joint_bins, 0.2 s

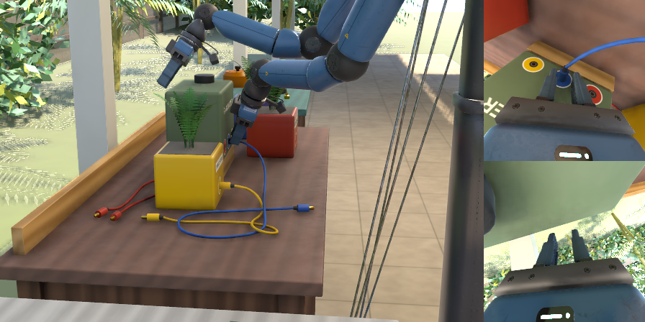R joints 8 28 81 22 -79 -10, 708 -221 1077, 53 30 -80, -15 95 26, 30. L joints -48 25 61 -5 -56 54, 503 -227 920, 38 -32 -87, -1 94 -35, 30. Torso joints 825. Base. Camera 283 1666 1361, 10 -96 -26, -99 -11 -1

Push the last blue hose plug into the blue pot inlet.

128 128 128 128 128 128 81 129 114 170 125 95 148 82 128 128 128 128
